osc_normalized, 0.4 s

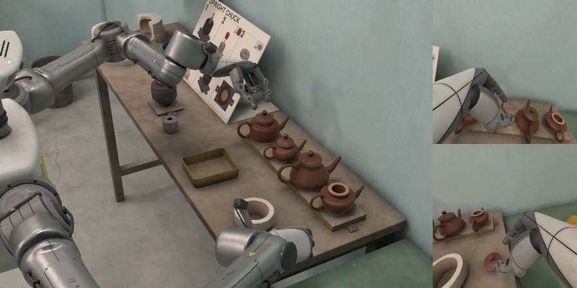R 571 -343 917, 30 62 -72, 91 -40 3, 22, tips 14 24 135, 16 77 136, 7 47 80, -11 43 72. L 681 -10 1072, 24 -65 -72, -94 -33 -3, 15, tips 15 -28 134, 16 -73 136, 7 -47 80, -11 -43 71. Base. Camera 81 -1075 1766, 34 76 -56, 91 -42 -3

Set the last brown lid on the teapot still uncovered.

[0.000, 0.000, 0.000, 0.000, 0.000, 0.000, 0.58, 0.000, 0.000, 0.000, 0.000, 0.000, 0.000, 0.000, 0.000, 0.000, 0.000, 0.000, 0.000, -0.290, 0.381, 0.342, -0.102, -0.014, 0.204, 0.70, 0.000, 0.000, 0.000, 0.000, 0.000, 0.000, 0.000, 0.000, 0.000, 0.000, 0.000, 0.000, 0.000, 0.000, 0.000]
